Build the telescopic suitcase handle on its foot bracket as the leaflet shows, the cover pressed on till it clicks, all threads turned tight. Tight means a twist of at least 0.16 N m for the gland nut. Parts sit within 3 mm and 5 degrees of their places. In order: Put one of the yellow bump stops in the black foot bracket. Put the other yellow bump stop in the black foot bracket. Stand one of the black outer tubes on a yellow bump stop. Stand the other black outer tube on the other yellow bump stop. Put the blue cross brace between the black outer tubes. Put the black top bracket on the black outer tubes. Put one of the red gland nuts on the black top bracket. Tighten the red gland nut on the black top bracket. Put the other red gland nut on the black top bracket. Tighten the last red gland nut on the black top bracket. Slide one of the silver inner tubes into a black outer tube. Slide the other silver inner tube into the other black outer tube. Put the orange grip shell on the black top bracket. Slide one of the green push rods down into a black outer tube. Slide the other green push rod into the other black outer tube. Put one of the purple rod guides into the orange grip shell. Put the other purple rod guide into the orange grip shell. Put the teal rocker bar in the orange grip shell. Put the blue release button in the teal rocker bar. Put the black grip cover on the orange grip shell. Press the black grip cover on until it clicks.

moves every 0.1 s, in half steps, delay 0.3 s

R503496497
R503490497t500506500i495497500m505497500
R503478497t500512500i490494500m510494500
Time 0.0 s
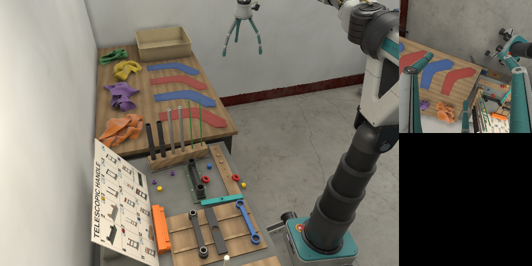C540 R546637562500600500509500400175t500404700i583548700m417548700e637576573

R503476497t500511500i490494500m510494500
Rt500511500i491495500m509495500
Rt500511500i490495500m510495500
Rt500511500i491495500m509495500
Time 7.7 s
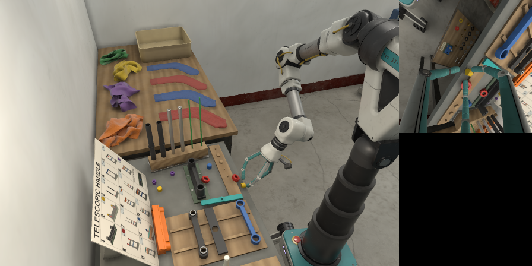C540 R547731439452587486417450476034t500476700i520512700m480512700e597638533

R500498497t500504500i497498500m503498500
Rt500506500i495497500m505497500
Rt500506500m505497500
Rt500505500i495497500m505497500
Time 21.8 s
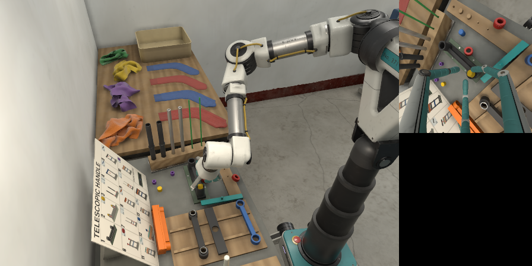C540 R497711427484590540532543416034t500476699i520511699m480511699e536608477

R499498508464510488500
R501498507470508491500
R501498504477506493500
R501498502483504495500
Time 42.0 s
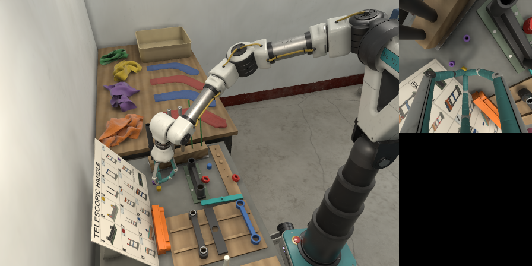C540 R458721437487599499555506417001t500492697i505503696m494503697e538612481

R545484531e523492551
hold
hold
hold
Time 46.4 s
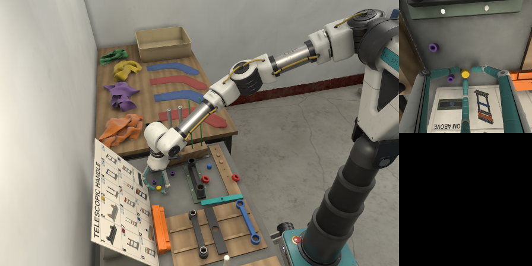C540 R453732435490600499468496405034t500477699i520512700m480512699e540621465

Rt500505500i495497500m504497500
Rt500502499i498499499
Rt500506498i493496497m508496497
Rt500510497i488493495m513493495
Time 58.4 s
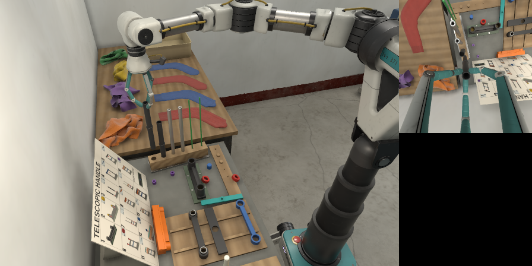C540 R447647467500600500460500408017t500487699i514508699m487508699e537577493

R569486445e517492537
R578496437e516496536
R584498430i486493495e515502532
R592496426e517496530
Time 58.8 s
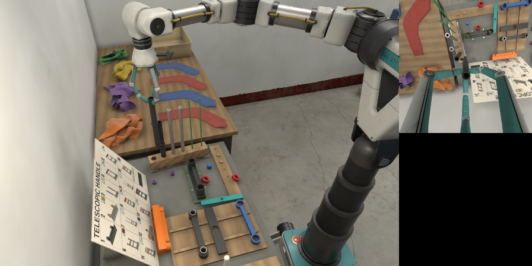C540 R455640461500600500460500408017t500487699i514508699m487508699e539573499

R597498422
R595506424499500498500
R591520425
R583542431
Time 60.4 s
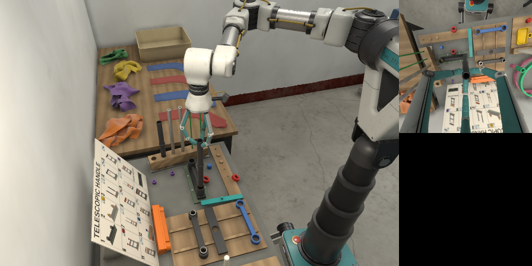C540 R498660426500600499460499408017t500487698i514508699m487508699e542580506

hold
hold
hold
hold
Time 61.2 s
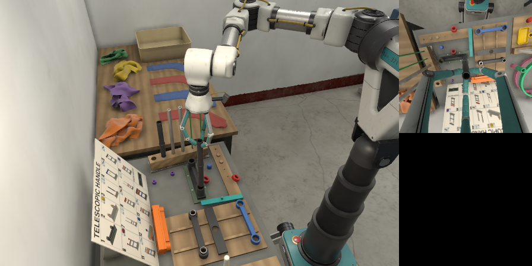C540 R497660426500600499460499408017t500487699i514508699m487508699e542580506

R502504499
R500504497
R500502497
hold
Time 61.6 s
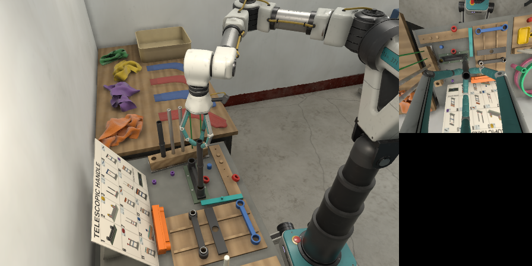C540 R497661426500600499460499408017t500487699i514508699m487508699e542581506

R502500499
R502502499
R502504499
R503504497
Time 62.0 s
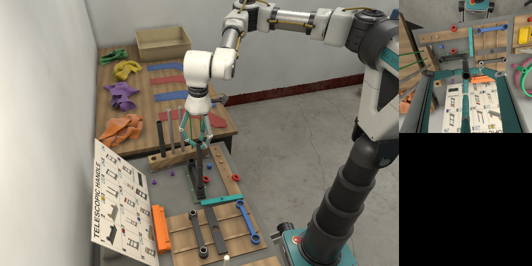C540 R497661426500600499460499408017t500487699i514508699m487508699e542581506

R503506497
R503506497
hold
hold
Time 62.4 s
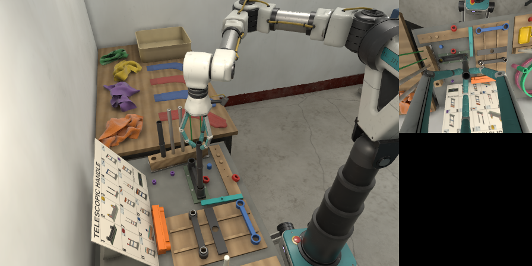C540 R497662426500600499460499408017t500487699i514508699m487508699e542582506

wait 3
R502498499
hold
hold
R503508500
R504518499
R504526499
R504526499t500506498i489495496m510495496
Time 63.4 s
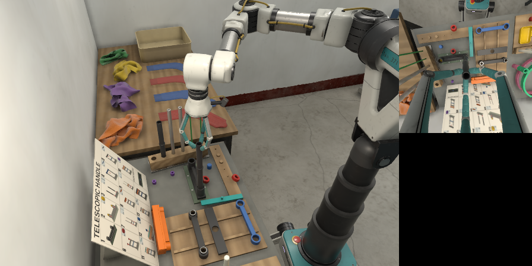C540 R497663426500600499460499408017t500487699i514508699m487508699e542582506

R504520499t500502500i496498499m503498499
Rt500499500i501500500m499500500
Rt500499500i501500500m499501500
Rt500498500i502501500m499501500
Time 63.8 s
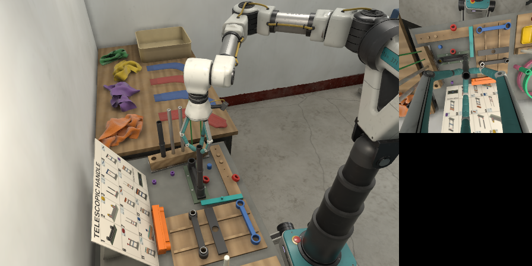C540 R497668426500600499460499408017t500487699i514508699m487508699e542584506

Rt500498500i502501500m498501500
Rt500494500i505503500m496503500
Rt500494500i503502500m495502500
Ri502501500
Rt500498500
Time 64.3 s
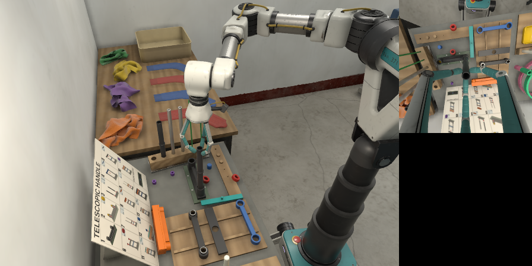C540 R497669426500600499460499408023t500484699i516509699m485509699e542585506

hold
hold
R500478497
R502458499t500497500i502501500m498501500
R495434504e502466506
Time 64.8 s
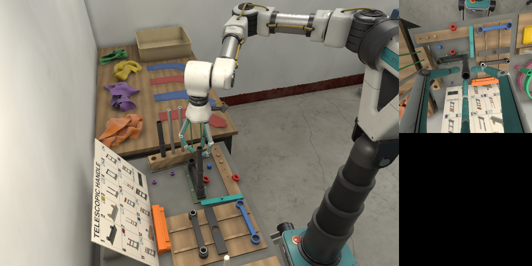C540 R497669426500600499460499408033t500477699i519511699m480511699e542585506

R490424516i502501500e504460512
R463436540e509470518
R440460566
R425480586
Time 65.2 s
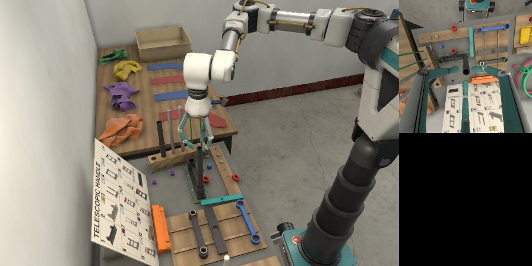C540 R496661427500600499460499408037t500474699i521512699m478512699e542582506

R419486591
R419486591
R419486591e503494503
R421486590504500502500e502492499
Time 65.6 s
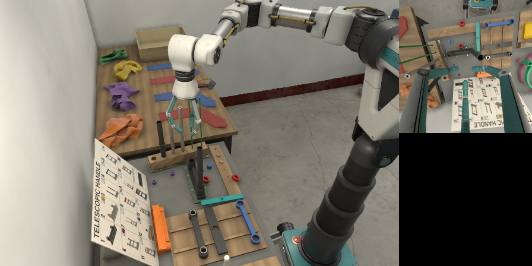C540 R485654439500600499460499408038t500474699i522512699m478512699e544578510

R421486590e494492489
R422488588
R424492584
R441522568
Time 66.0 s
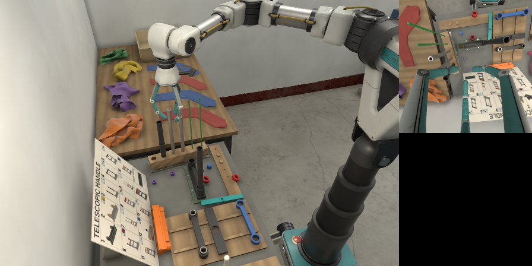C540 R470653456500600500460500408038t500474699i522512699m478512699e545577511

R461548544
R483566521
R495564507
R502548499501498502500
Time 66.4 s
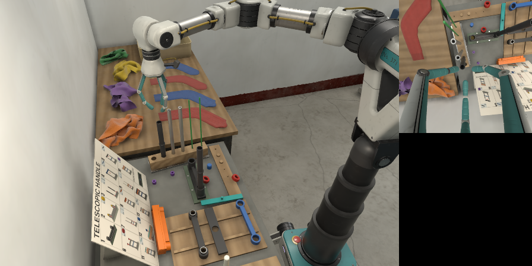C540 R457654471500600500460500408038t500474699i522512699m478512699e543578507

R503532497
R505518496
R503510497
hold
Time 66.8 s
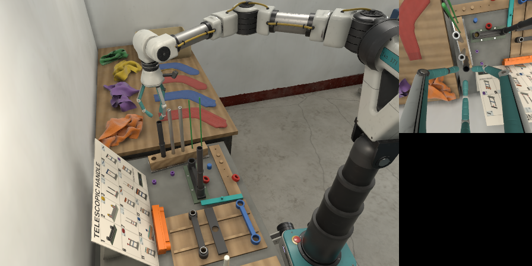C540 R456665473500600501461500408038t500474699i522512699m478512699e542584506

hold
hold
R505506496e500500497
R505518496
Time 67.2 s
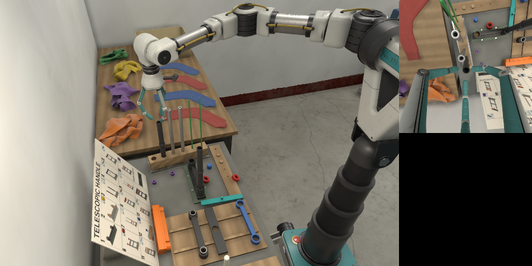C540 R456667473500600501461500408038t500474699i522512699m478512699e542585506

R505528496
R503534497498502501500
R503530497
R504524499
R503512497500500500500
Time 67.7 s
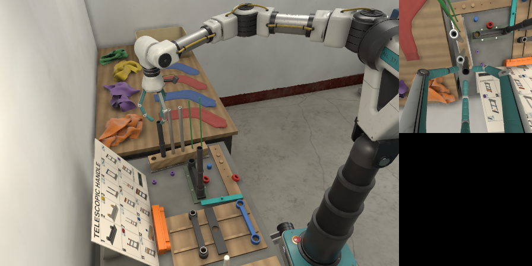C540 R456670472500600501461501408038t500474699i522512699m478512699e542586505

R503504497
hold
Rt500502500i498499500m502499500
Rt500507500i493496500m507496500
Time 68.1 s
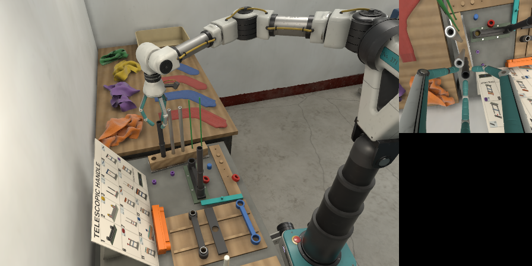C540 R456675472499600500460500408038t500474699i522512699m478512699e542588505

Rt500511500i491495500m509495500
Rt500501500i498499500m502499500
Rt500505499i492496498m508496498
Rt500504500i497498500m503499500
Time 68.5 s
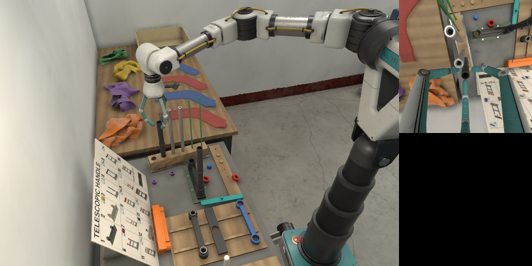C540 R456676472500600500460500408032t500477699i519511699m481511699e542589505

Rt500503500i497498499m503498499
Rt500505498i492495497m508495497
Rt500509496i487492494m513492494
Ri488493495m512493495
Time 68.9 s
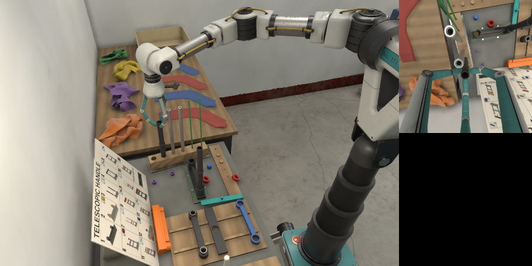C540 R456676472500600500460500408019t500483699i513508699m487508699e542589505

hold
hold
R503484497
R503468497m511493496
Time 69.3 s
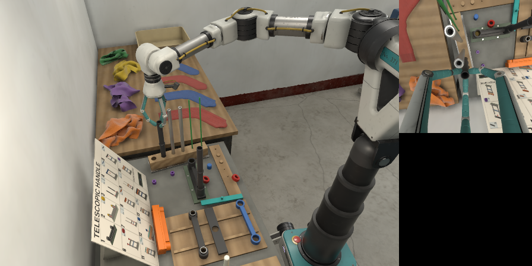C540 R456676472500600500460500408017t500484698i512507698m488507698e542589505

R503448497
R503432497
R503424495e496468498
R505424491e499462498
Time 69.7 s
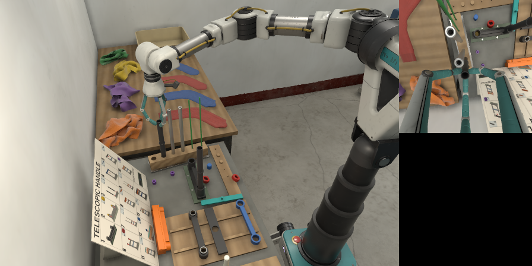C540 R456674472500600500460500408017t500484698i512508698m488507698e542588505

R509436485
R512450480
R516472472
R519484467
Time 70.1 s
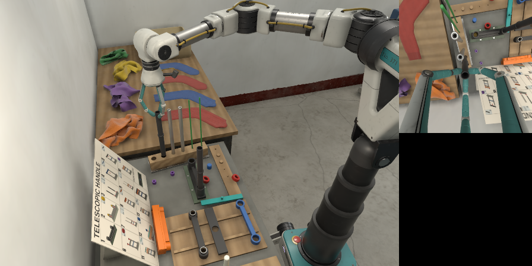C540 R456662472499600500460500408017t500484698i512508698m488507698e542582506

R526494459
R533496455
R542498456
R547498460
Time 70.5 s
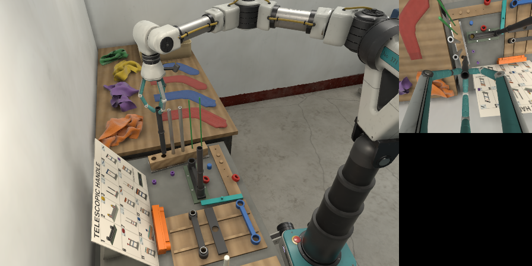C540 R458655467499600500460500408017t500484698i512508698m488507698e543579507

R553498467t500508498i490492496
R557496475
R561496487e520496535
R562496497e524496540
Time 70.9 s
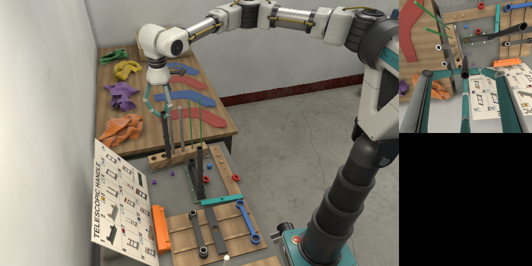C540 R464655460499600500460500408017t500484698i512508698m488507698e544579508

R561500505e525500541
R557506510e527506540
R553510514e529508539
R544512516e525506534
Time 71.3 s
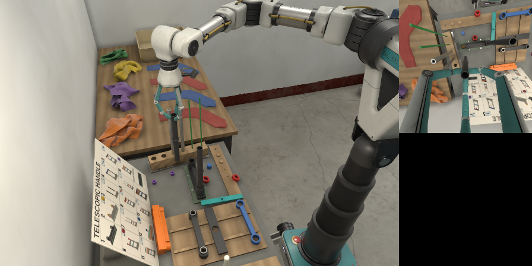C540 R475655457499600500460500408017t500484699i512507698m488507698e547578515

R536512512
R526508510
R518506506
R514502504
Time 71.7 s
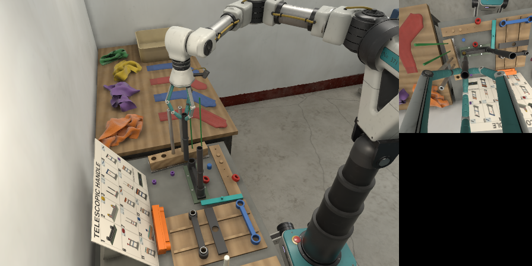C540 R484657460499600500460500408017t500484699i512507698m488507698e552579521

hold
hold
R502498499
hold
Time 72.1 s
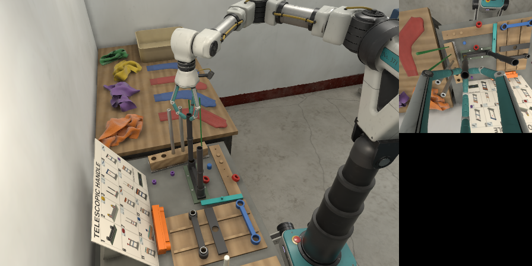C540 R487659461499600500460500408017t500484699i512507698m488507698e555580524

hold
R503502497
R504506499
R504508499
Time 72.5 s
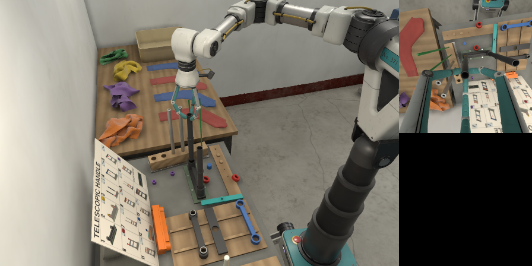C540 R488659462500600500460500408017t500484699i512507698m488507698e555580524

R503506500
R502506499
R502506499
R503506497t500509497i489494496m510493496
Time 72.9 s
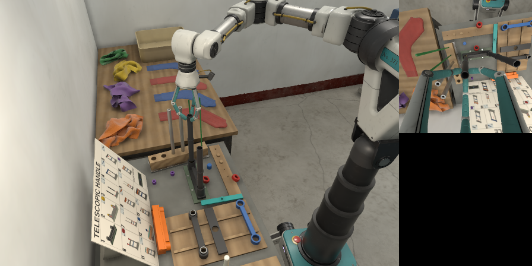C540 R488660462500600500460500408017t500484699i512507698m488507698e555581525

R503506497
hold
hold
R503498497
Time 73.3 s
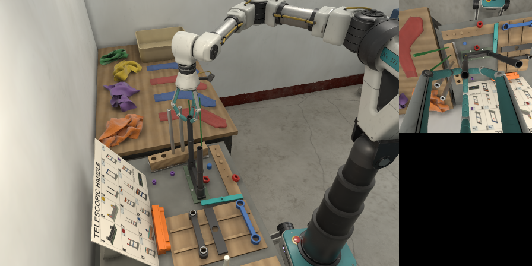C540 R488662462500600500460500408017t500484699i512507698m488507698e555581524

hold
hold
R503504497
R503512497
R502518496
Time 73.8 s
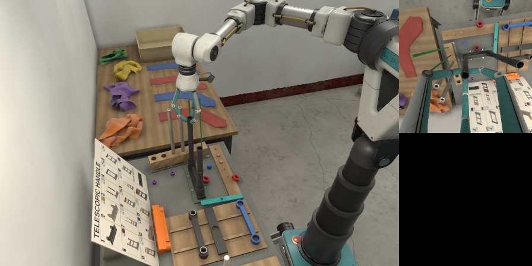C540 R488663462499600500460500408017t500484698i512507698m488507698e555582524

R500520497
R500520497501500502500
R503518497t500507498i492494497m508495497
R503512497t500502499i497498499m503498499
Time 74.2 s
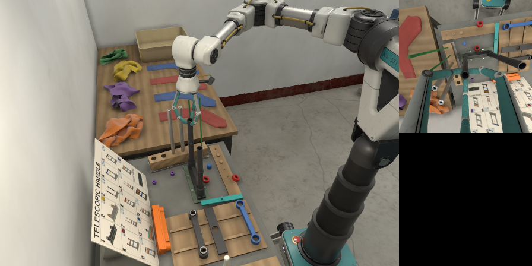C540 R488666462500600500460500408017t500484698i512507698m488507698e555583524

R503504497t500499500i501500500m499500500
Rt500499500i501501500m499501500
Rt500498500i502501500m499501500
Rt500498500i502501500m498501500
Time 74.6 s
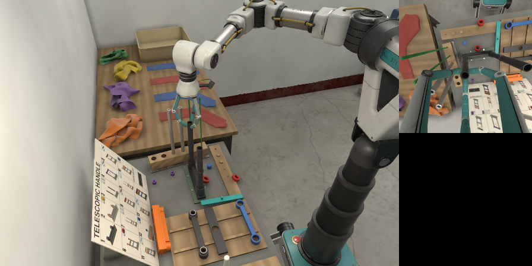C540 R488669462499600500460500408018t500483698i513507698m487507698e555584524

Rt500497500i503502500m497502500
Ri504502500m495503500
Rt500498501i504502501
Rt500498501m497502501
hold
Ri501501500
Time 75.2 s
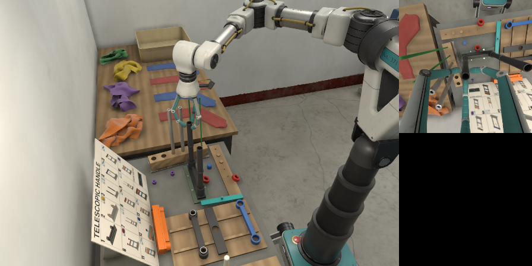C540 R488669462499600500460500408028t500479698i517510699m483510699e555584524

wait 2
R503480497
R503460497t500497500i503501500m498501500
R508438494500502500500t500496500m497501500e505472506
R520434487500504500500
